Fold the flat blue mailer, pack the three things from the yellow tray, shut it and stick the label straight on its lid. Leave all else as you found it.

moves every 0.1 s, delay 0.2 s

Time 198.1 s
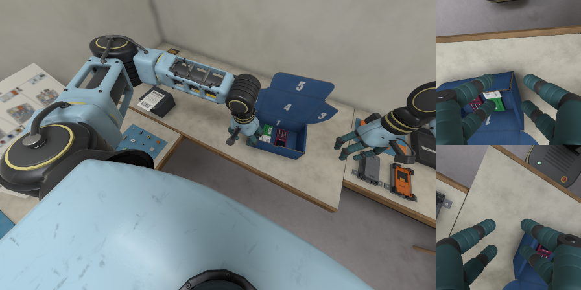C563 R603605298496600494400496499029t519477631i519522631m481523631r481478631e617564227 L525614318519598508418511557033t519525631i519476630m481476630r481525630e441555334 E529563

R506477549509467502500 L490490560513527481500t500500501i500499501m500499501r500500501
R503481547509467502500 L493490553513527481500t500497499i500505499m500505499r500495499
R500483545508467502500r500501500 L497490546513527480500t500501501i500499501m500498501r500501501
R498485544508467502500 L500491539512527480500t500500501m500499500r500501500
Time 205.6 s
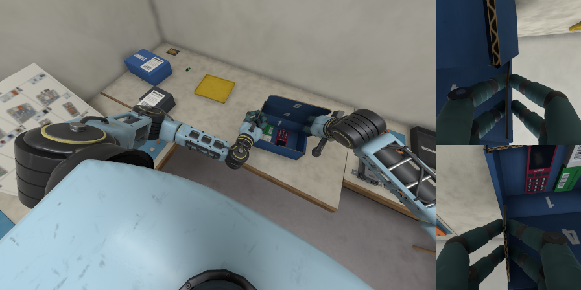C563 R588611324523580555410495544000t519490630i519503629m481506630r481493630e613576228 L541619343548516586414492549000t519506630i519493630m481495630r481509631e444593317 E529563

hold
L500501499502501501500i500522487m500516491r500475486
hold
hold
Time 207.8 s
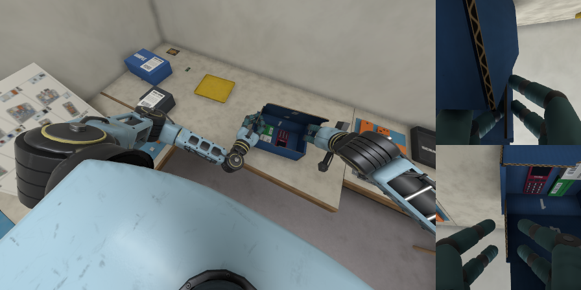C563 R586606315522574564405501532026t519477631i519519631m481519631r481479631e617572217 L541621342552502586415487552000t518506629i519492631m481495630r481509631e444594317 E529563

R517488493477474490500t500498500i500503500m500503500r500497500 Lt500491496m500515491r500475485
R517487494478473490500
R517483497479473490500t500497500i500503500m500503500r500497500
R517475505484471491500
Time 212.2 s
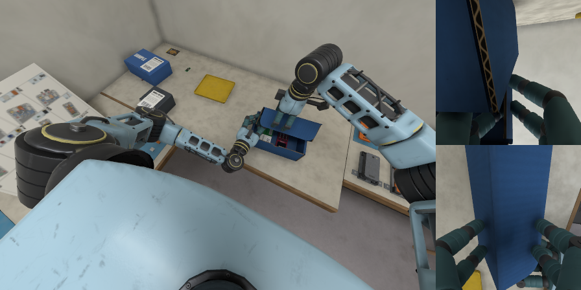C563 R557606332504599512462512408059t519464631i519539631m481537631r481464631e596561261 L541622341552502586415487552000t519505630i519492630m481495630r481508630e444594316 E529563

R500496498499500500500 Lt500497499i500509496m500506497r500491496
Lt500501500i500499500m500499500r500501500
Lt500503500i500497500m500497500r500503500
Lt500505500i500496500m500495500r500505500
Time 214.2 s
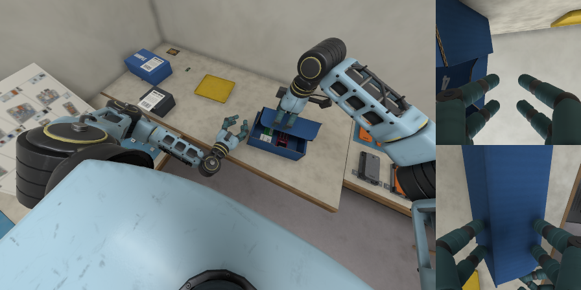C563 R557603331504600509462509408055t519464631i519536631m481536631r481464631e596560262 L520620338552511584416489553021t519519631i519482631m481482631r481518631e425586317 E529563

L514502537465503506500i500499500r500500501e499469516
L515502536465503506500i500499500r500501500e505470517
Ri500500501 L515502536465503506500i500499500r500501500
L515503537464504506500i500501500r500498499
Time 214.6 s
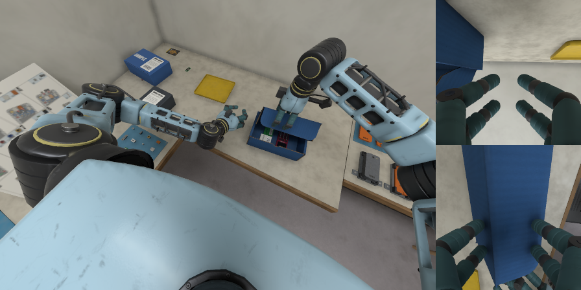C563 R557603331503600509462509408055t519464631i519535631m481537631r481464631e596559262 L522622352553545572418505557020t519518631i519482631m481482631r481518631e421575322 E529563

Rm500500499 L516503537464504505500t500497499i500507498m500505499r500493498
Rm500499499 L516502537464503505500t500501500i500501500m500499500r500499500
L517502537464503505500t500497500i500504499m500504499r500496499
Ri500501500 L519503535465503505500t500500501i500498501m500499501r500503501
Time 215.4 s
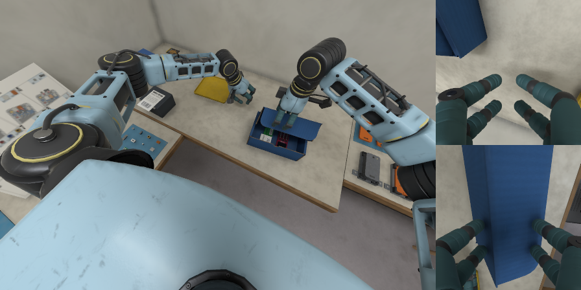C563 R557603331504600508462509408055t519464631i519536631m481536630r481464631e596559262 L532626376547587515419536546016t519516631i519485631m481484631r481515631e443563333 E529563

L541517479498500500500
L534515478
L521510479
L509505481
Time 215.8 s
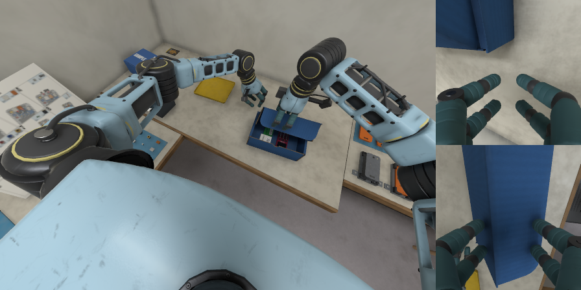C563 R557603330504600509462509408056t519464631i519536631m481536631r481464631e596559262 L548631374545589498419542541018t519517631i519483631m481483631r481517631e462566331 E529563

L500502482
L496500485
hold
L498500494
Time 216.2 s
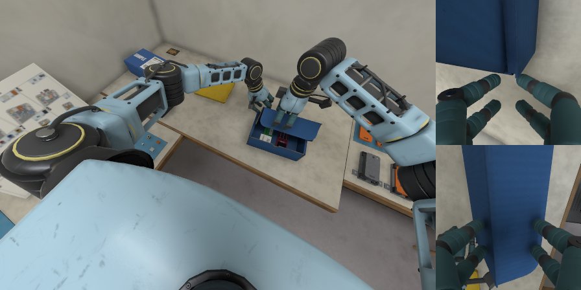C563 R557603330503600509462509408056t519464631i519536631m481536631r481464631e596559262 L553634368545589498419542541018t519517631i519483631m481483631r481517631e464568330 E529563

Rm500500499 L499500497
hold
hold
R502505500502500499500m500499500
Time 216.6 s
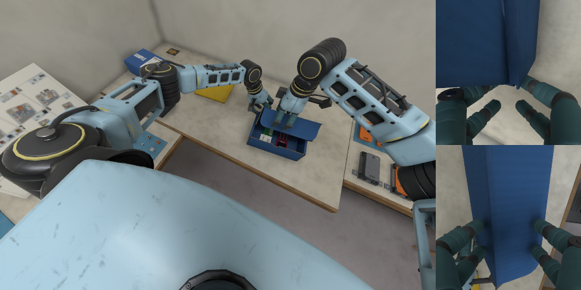C563 R557603330503600508462509408056t519464631i519536631m481537631r481464631e596559262 L553634365545589498419542541018t519517631i519483631m481483631r481517631e462568330 E529563

R505510500504500499500
R505515501506500498500
R504518500507500498500i500499500
R502519499507500497500
R501520497507500497500
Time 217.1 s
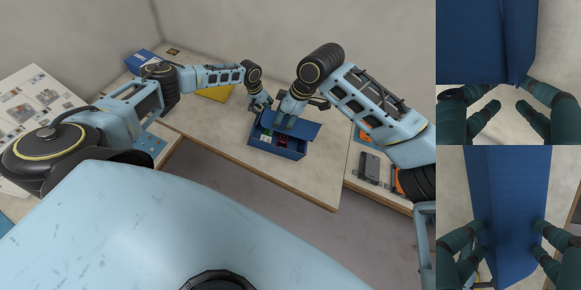C563 R558606331505599512462513408056t519464631i519537631m481537631r481464631e597561261 L553634365545589498419542541018t519517631i519483631m481483631r481517631e462568330 E529563

R499521495507500497500m500498501 Li500500499
R498521495508500497500i500499500
R498521494509500497500
R498521494510500496500
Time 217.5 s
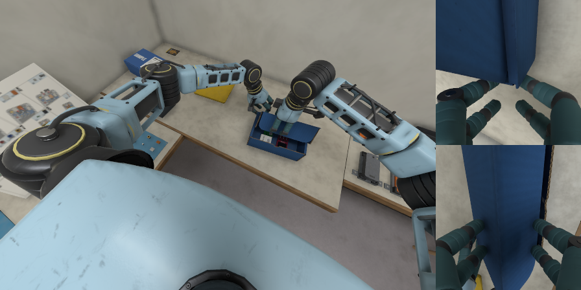C563 R558611331507598518463520409056t519464631i519536631m481537631r481464631e599564258 L553634365545589498419542541018t519517631i519483631m481483631r481517631e462568331 E529563

R498521494510500496500
R497521493508500496500t500499500i500499500m500499500r500499500
R498518493504500498500t500499500i500499500r500499500 Li500500501
R498515494498500501500t500496500i500502500m500501500r500496500
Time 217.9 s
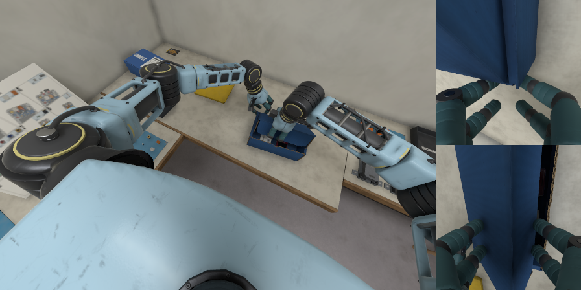C563 R558618330511595528464530412057t519464631i519537631m481537631r481464631e601567255 L553634365545589498419542541018t519517631i519483630m481483631r481517631e462568331 E529563

R499509495491500504500i500502500m500501500r500496500
R499505495486500506500t500494500i500504500m500503500r500494500
R498503495483500507500i500504500
R497503494482500508500t500494501i500505500m500504500r500493501
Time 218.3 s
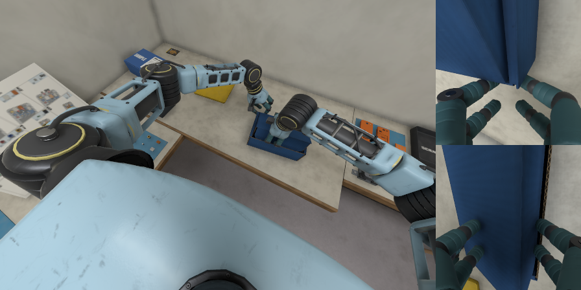C563 R557623328513594532464535413063t519460631i519539631m481540631r481461631e601570254 L553634366545589498419542541018t519517631i519483631m481483631r481517631e462568331 E529563

R497504493483500507500t500495501
R497505492485500506500t500495500i500504500m500505500r500494500
R497507493488500505500
R498508494490500504500
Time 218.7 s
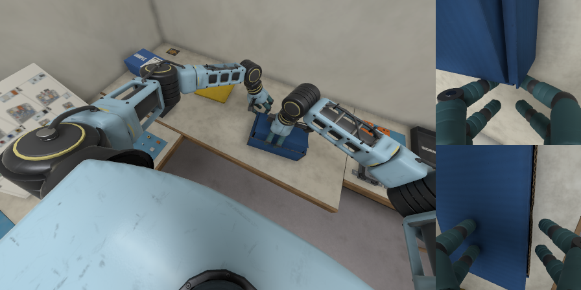C563 R556624325505599512462513408075t519453631i519544631m481543631r481453631e598569256 L553634365545589498419542541018t519517631i519483631m481483631r481517631e462568331 E529563

R498509496493500503500i500499500m500499500
R499508497495500502500t500506501i500493500m500493500r500509501
R499506497496500502500t500512501i500486500m500486500r500517501
Rt500516501i500482499m500482499r500523500
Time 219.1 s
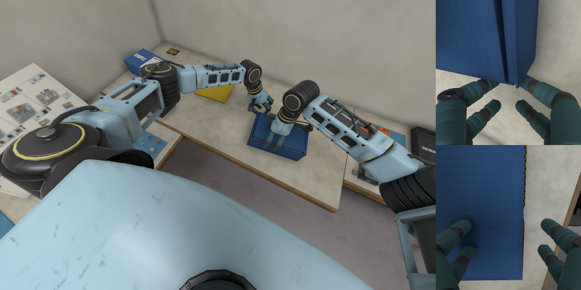C563 R555627323500600500462500408082t519448631i519546631m481546632r481448631e596570258 L553634365545589498419542541018t519517631i519483631m481483631r481517631e462568330 E529563

Rt500512500i500490500m500490499r500517500
Rt500505500i500499500m500500499r500507500 Li500500499
Rt500501500i500507500m500507500r500497500
Rt500499500i500509500m500509500r500494500
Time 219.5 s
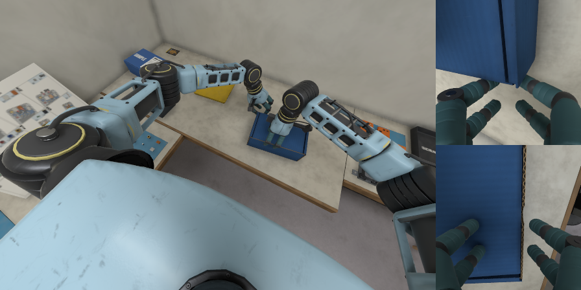C563 R555627323499600498462498408059t519457631i519532631m481532631r481462631e595570259 L553634365545589498419542541018t519517631i519483631m481483631r481517631e462568331 E529563

R500501498 L500498502
R500496498t500499500i500506500m500506500r500493500 L500496507
R500491499t500501500r500494500 L494490511e500492502
R500486499 L484480513i500500501
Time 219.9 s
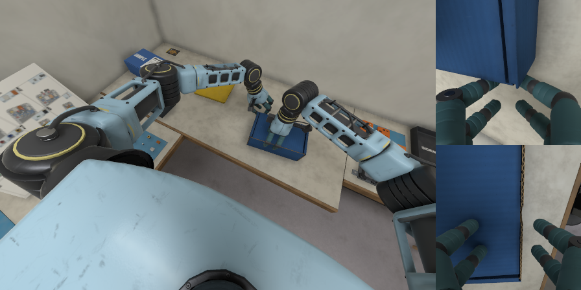C563 R555627323499600498462498408065t519457631i519538631m481538631r481464631e595570259 L553634366545589498419542541018t519517631i519483631m481483631r481517631e462568331 E529563

R500483499500500500500t500503500i500496500m500496500r500504500 L474470513
R501482498t500507500i500489499m500488499r500512499 L468464513
R504484498t500502500i500498500m500497500r500503500 L464461510
R507486498t500510500i500488499m500488499r500512499 L463460504
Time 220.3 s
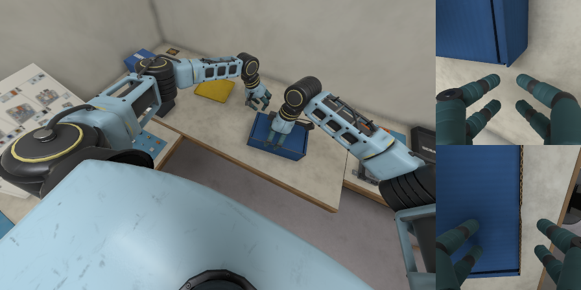C563 R555624323498600497462496408067t519458631i519541631m481541631r481459631e595569259 L548628370545589498419542541018t519517631i519483631m481483631r481517631e458565332 E529563

R512488498t500504500i500499500m500500501r500500501 L464460496
R518489497t500505499i500492499m500492499r500507499 L466462488
R523491497501500500500t500501500i500500501m500500501r500500501 L471467484500500501500
R527492496t500504499i500494499m500494499r500506499 L479474485
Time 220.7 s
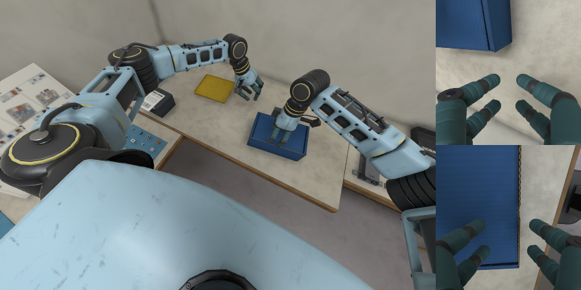C563 R557619322499600497462497408049t519466631i519531631m481531631r481469631e597567258 L536615372546589499419542541018t519517631i519483631m481483631r481517631e445560333 E529563

R529493496t500504500i500499500m500499500r500501500 L487484489
R530493496t500505500i500492499m500492499r500508499 L494492494
R530493497501500499500t500503501i500498501m500498501r500502501
R529493496t500504500i500493499m500492499r500508499e511492491
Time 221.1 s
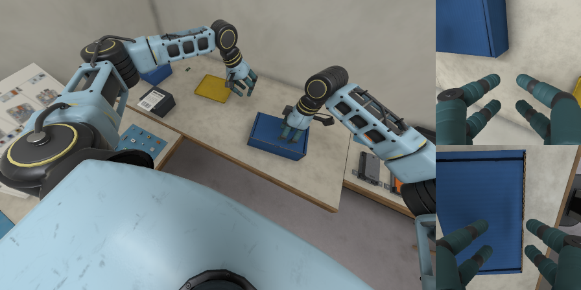C563 R566616322498600498462497408042t519470630i519528630m481528631r481472631e602566255 L528606368545589499419541541018t519517631i519483631m481483631r481517631e435556333 E529563

R529493496t500511498i500485496m500484496r500516496 Le502496501
R529493496t500502500i500497500m500496500r500504500
R530493496t500507499i500490498m500491498r500510498
R530493496t500500501i500502501m500502501r500498501
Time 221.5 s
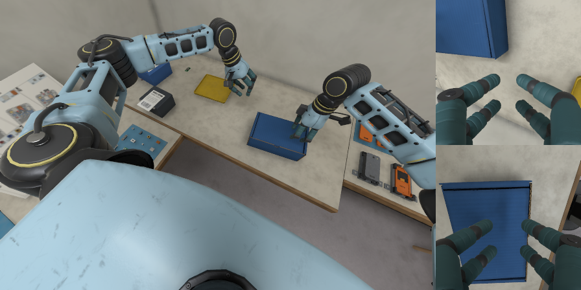C563 R576614321499600498462498408028t519476630i519520630m481520630r481480630e606563251 L528605367545589499419541541018t519517631i519483631m481483631r481517631e435555333 E529563

R530493496501499499500t500506499i500492498m500492498r500508498
R529493496t500500501i500501501m500500501r500500501
R529493496t500506499i500492498m500492498r500508498
R529493496501500500500t500500501i500502501m500502501r500498501
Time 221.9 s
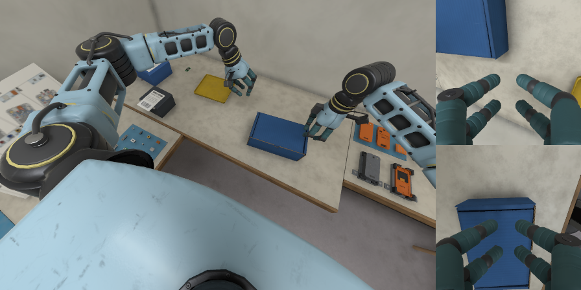C563 R586612320499600499462498407018t519481630i519515629m481515629r481486629e609562247 L527605367545589499419541541018t519517631i519483631m481483631r481517631e434555333 E529563

R527493497t500506498i500493498m500493498r500507498
R524494497t500502501i500503502m500503502r500496502
R518495498t500504499i500495499m500495499r500505499
R510497498t500500502i500504503m500505503r500495503 L499499499
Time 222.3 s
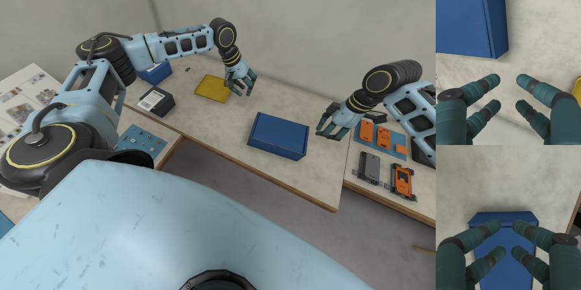C563 R596609319499600500463500407011t519484630i519512629m481511629r481489629e611560244 L527605367545589499419541541018t519517631i519483631m481483631r481517631e434555333 E529563

Rt500503499i500495499m500495499r500505499
Rt500498501i500504502m500504502r500496502
Rt500499500m500504501r500496501
Rt500498501
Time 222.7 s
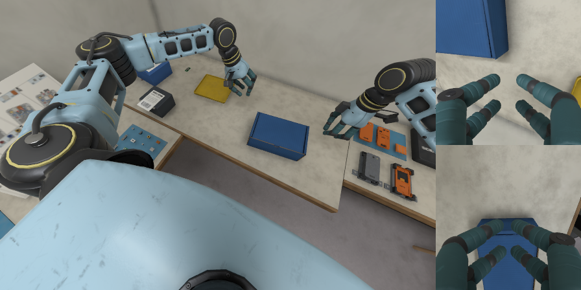C563 R600608319499600500463500407008t519487630i519511630m481510630r481490630e612559243 L527605367545589499419541541018t519517631i519483631m481483631r481517631e434555333 E529563

B500500501
B500499509
B500497524
B501495541
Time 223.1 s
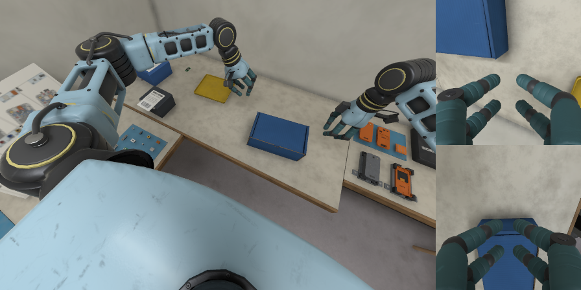C563 R601608319499600500463500407012t519486631i519514631m481514631r481486631e612559243 L527605367545589499419541541018t519517631i519483631m481483631r481517631e434555333 E529563

B501493554
B501492563
B501491568
B501492568
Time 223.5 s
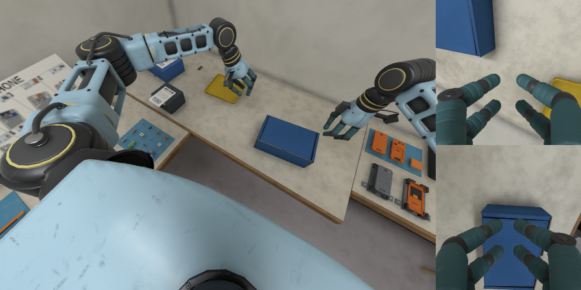C563 R601608319499600500463500407012t519486631i519514631m481514631r481486631e612559245 L527605368545589499419541541018t519517631i519483631m481483631r481517631e432555331 E529563

B501492563
B501494553
B501495539
B500497522
